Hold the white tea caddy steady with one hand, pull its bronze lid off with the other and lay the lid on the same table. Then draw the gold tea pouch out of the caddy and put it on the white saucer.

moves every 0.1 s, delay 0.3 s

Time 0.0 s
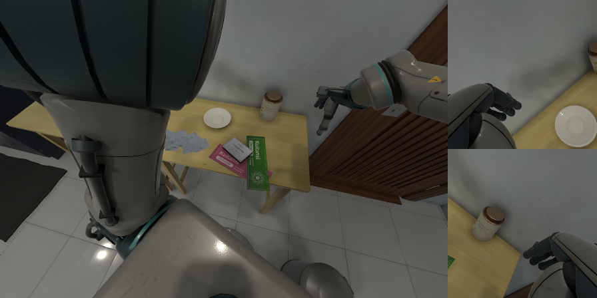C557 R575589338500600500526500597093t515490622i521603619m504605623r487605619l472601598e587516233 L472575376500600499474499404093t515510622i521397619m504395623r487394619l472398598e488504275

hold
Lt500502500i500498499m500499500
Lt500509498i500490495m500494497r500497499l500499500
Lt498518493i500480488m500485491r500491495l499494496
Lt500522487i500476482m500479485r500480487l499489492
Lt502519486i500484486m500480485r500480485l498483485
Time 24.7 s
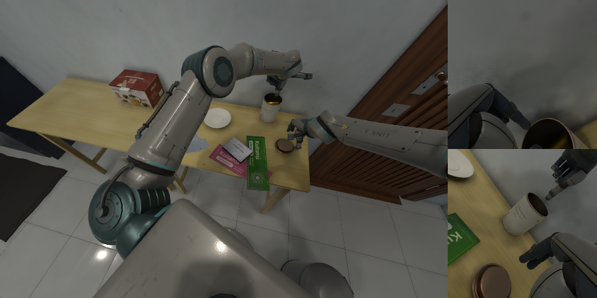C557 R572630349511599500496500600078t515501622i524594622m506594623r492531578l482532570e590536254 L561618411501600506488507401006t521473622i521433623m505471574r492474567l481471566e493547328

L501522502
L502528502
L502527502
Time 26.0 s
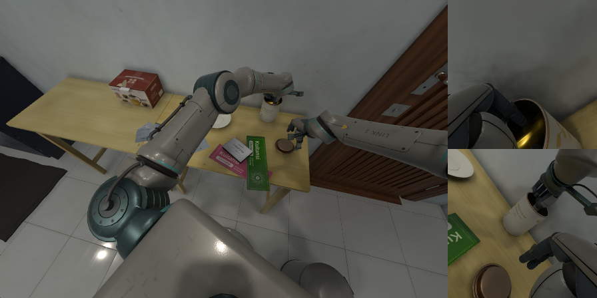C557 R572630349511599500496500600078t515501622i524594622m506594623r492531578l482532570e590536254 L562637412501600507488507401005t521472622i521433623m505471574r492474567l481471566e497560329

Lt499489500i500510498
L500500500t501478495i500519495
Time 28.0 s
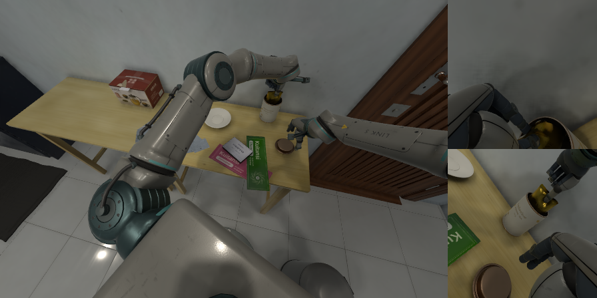C557 R572630349511599500496500600078t515501622i524594622m506594623r492531578l482532570e590536254 L561616412501600507488507401000t524460621i521444621m505471574r492474567l481471566e492546328

L457485493501500500500e461463495
L446499492
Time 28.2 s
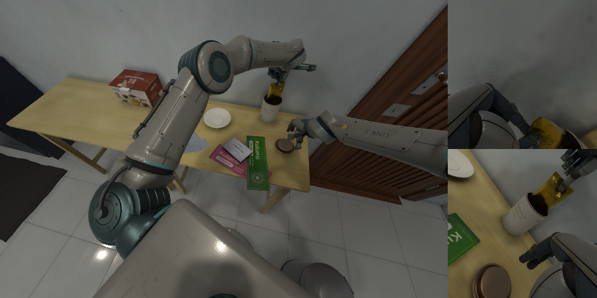C557 R572630349511599500496500600078t515501622i524594622m506594623r492531578l482532570e590536254 L560604412501600507488507401000t525460621i521445621m505471574r492474567l481471566e490542327

L444506491
L447514490500500501500
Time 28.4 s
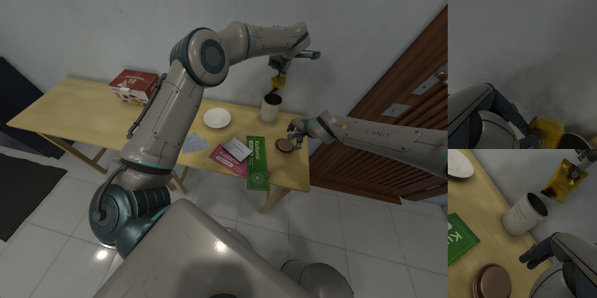C557 R572630349511599500496500600078t515501622i524594622m506594623r492531578l482532570e590535254 L554598410501600507488507401000t527460621i521446620m505471574r492474567l481471566e482533326

L449519490
L449521490501500500500
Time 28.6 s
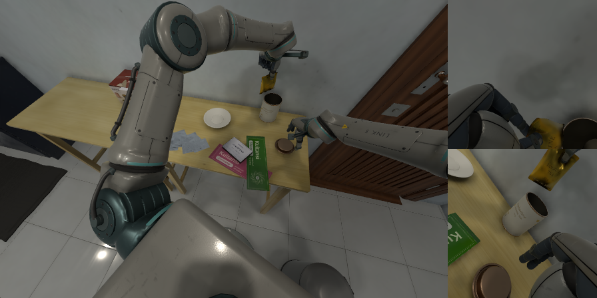C557 R572630349511599500496500600078t515501622i524594622m506594623r492531578l482532570e590536254 L543598409502600508488509401000t527461622i521446620m505471574r492474567l481471566e472528325

L448521491
L450521491
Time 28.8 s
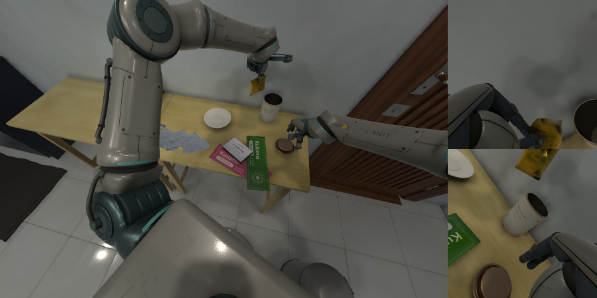C557 R572630349511599500496500600078t515501622i524594622m506594623r492531578l482532570e590536254 L531602406501600509488509401000t528461622i521447620m505471574r492474567l481471566e463525323

L453520491
L462516493500501501500
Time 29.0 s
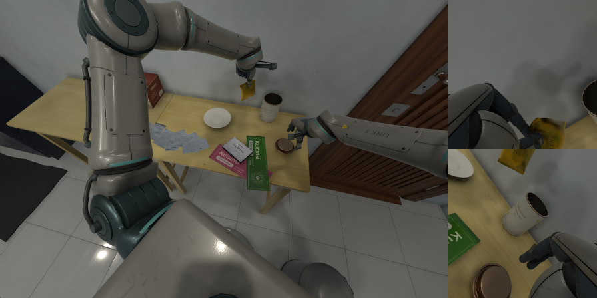C557 R572630349511599500496500600078t515501622i524594622m506594623r492531578l482532570e590535254 L520606404502599510488510401000t528461622i521446620m505471574r492474567l481471566e454524322

L472511495
L485506497
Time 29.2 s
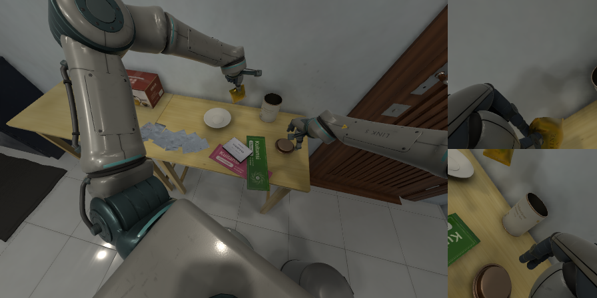C557 R572630349511599500496500600078t515501622i524594622m506594623r492531578l482532570e590536254 L510611402502599510488510401000t528461622i521447620m505471574r492474567l481471566e447524320

hold
hold
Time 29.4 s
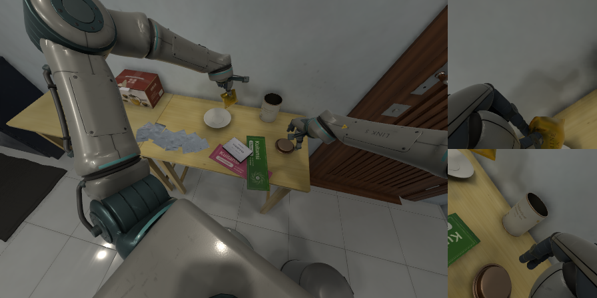C557 R572630349511599500496500600078t515501622i524594622m506594623r492531578l482532570e590535254 L502614401501599510487510401000t528460621i521446620m505471574r492474567l481471566e442524319

hold
hold
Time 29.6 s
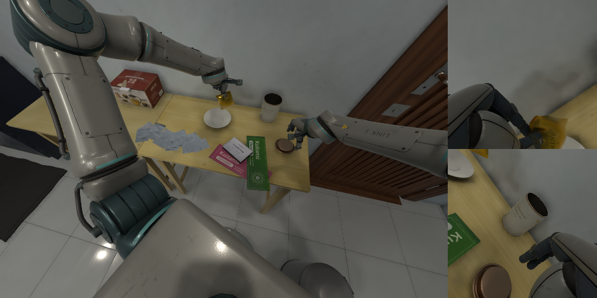C557 R572630349511599500496500600078t515501622i524594622m506594623r492531578l482532570e590536254 L500615400501599510487510401000t527460621i521446620m505471574r492474567l481471566e441524319

hold
hold
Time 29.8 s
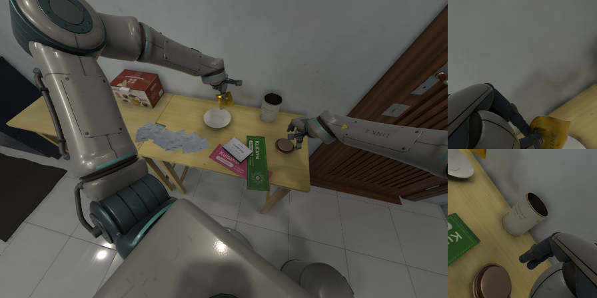C557 R572630349511599500496500600078t515501622i524594622m506594623r492531578l482532570e590535254 L499615400501599510487510401000t527460621i521446620m505471574r492474567l481471566e441524319

hold
hold
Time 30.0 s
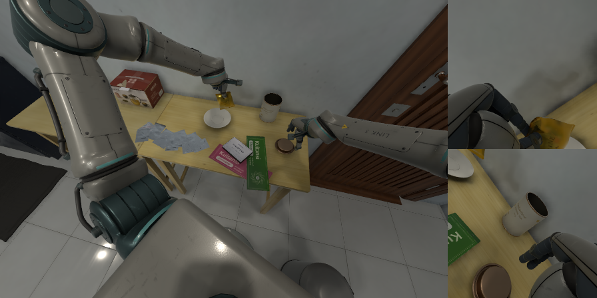C557 R572630349511599500496500600078t515501622i524594622m506594623r492531578l482532570e590535254 L499615400501600510487510401000t526460621i521445621m505471574r492474567l481471566e441524319

hold
hold
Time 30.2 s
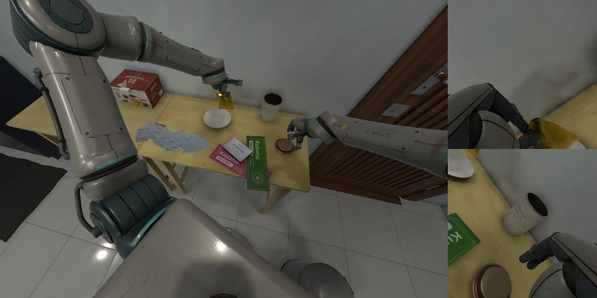C557 R572630349511599500496500600078t515501622i524594622m506594623r492531578l482532570e590535254 L500615400501600510487510401000t525459621i521445621m505471574r492474567l481471566e442524319

hold
hold
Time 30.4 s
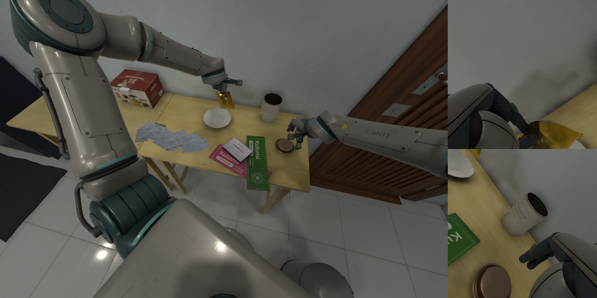C557 R572630349511599500496500600078t515501622i524594622m506594623r492531578l482532570e590535254 L500615400501600510487510401000t524459621i521444621m505471574r492474567l481471566e441524319

hold
hold
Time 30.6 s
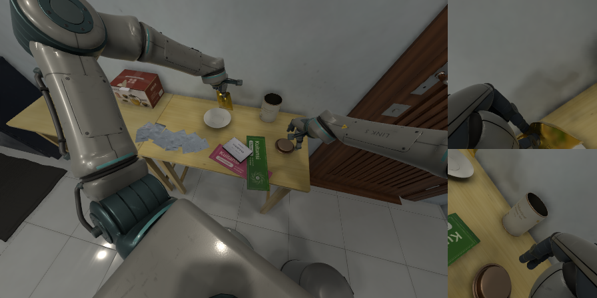C557 R572630349511599500496500600078t515501622i524594622m506594623r492531578l482532570e590535254 L500615400501600510487510401000t524459621i521444621m505471574r492474567l481471566e442524319

hold
hold
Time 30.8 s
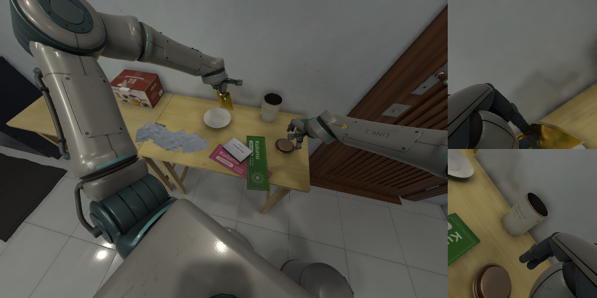C557 R572630349511599500496500600078t515501622i524594622m506594623r492531578l482532570e590535254 L500615400501600510487510401000t523459621i521444621m505471574r492474567l481471566e442524319

hold
hold
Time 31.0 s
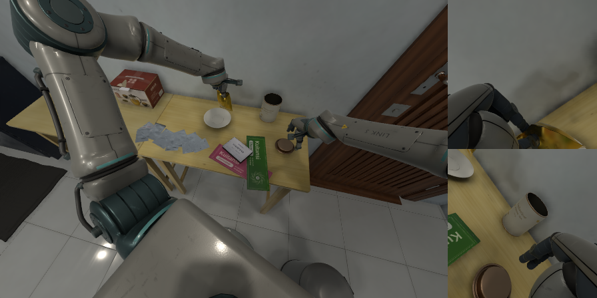C557 R572630349511599500496500600078t515501622i524594622m506594623r492531578l482532570e590535254 L500615400501600510487510401000t523459621i521444621m505471574r492474567l481471566e442524319

hold
L496507509502500499500
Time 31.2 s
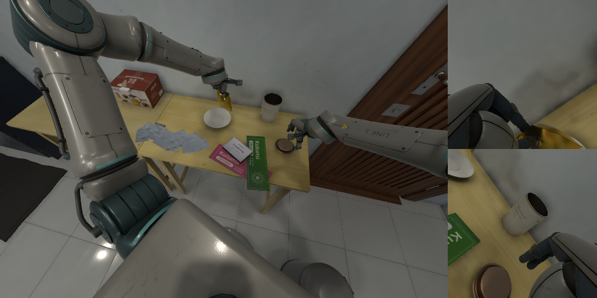C557 R572630349511599500496500600078t515501622i524594622m506594623r492531578l482532570e590535254 L500615400501600510487510401000t522459621i521444621m505471574r492474567l481471566e442524319

L491516519505500499500
L485524528506500499500
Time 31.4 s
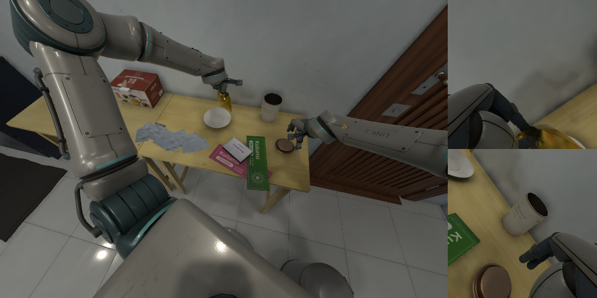C557 R572630349511599500496500600078t515501622i524594622m506594623r492531578l482532570e590535254 L500615400501600510487510401000t521459621i521444621m505471574r492474567l481471566e442524319

L484528532506500499500
L488531526505500499500
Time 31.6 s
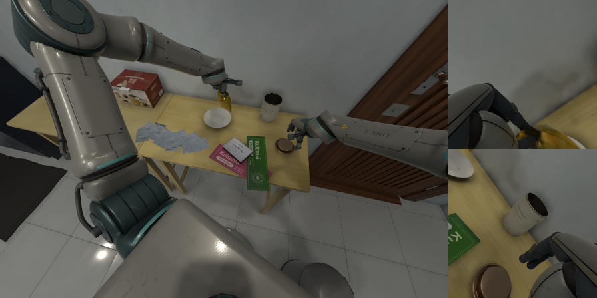C557 R572630349511599500496500600078t515501622i524594622m506594623r492531578l482532570e590535254 L498617403502599512487512402000t521459621i521444621m505471574r492474567l481471566e441527321

L493532515504500499500
L495527498505500499500
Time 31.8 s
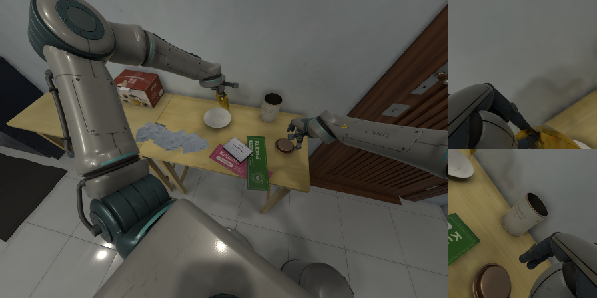C557 R572630349511599500496500600078t515501622i524594622m506594623r492531578l482532570e590535254 L495622409502599516487516402000t521459621i521444621m505471574r492474567l481471566e441532325

L496522483506500499500
L496517475508500499500
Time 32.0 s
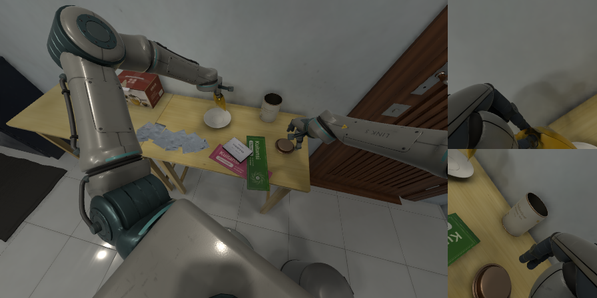C557 R572630349511599500496500600078t515501622i524594622m506594623r492531578l482532570e590535254 L493629414503598519487519403000t520459621i521444621m505471574r492474567l481471566e441537328

L497516472510500499500
L497517475511500499500
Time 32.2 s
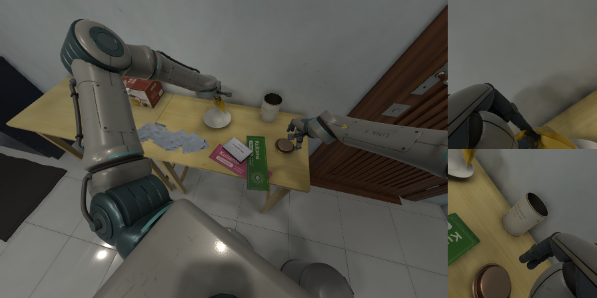C557 R572630348511599500496500600078t515501622i524594622m506594623r492531578l482532570e590535254 L491635413503597523487523404000t520459621i521444621m505471574r492474567l481471566e437541329

L498520478511500499500e487520502
L498521482511500498500
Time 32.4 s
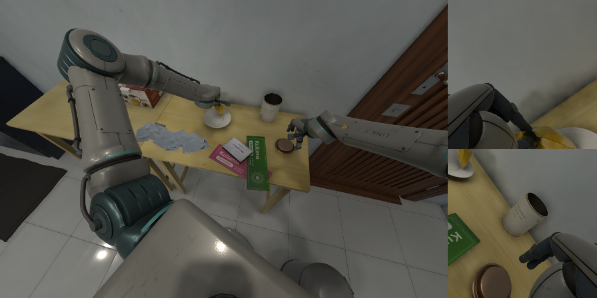C557 R572630349511599500496500600078t515501622i524594622m506594623r492531578l482532570e590536254 L491638407504596529488529405000t520459621i521444621m505471574r492474567l481471566e433544328

L498519486511500498500
L499518489510501499500
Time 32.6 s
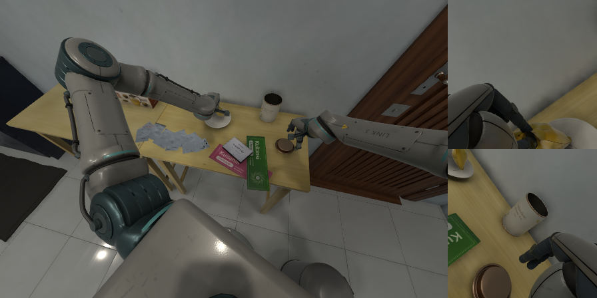C557 R572630349511599500496500600078t515501622i524594622m506594623r492531578l482532570e590535254 L490642402504593537488537408000t519459621i521444621m505471574r492474567l481471566e430549329

L500514493508501499500
L500508497505500499500
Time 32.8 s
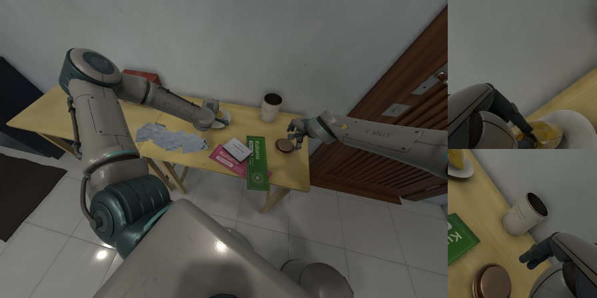C557 R572630349511599500496500600078t515501622i524594622m506594623r492531578l482532570e590536254 L490646399506590544489544411000t519459621i521444621m505471574r492474567l481471566e430553330

L500503499502500500500
hold
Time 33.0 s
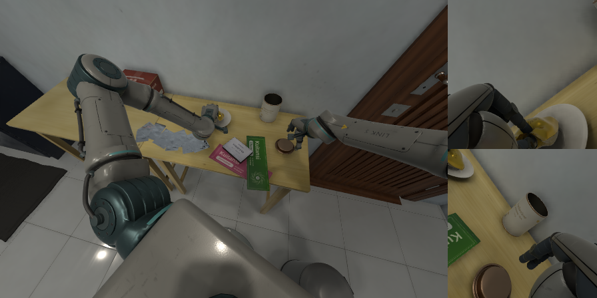C557 R572630349511599500496500600078t515501622i524594622m506594623r492531578l482532570e590536254 L490650397507586550489551415000t519459621i521444621m505471574r492474567l481471566e432555332

hold
hold
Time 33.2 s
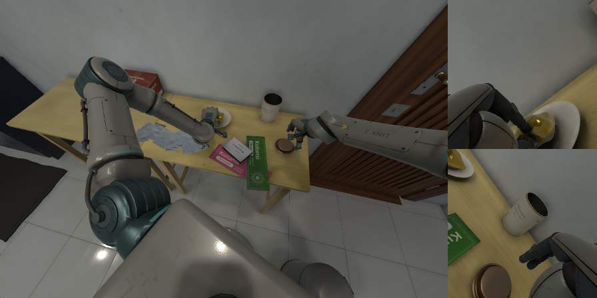C557 R572630349511599500496500600078t515501622i524594622m506594623r492531578l482532570e590535254 L490651396507585553489553416000t520459621i521444621m505471574r492474567l481471566e433556332

Lt499509501i500495502
Lt498514500i500487502
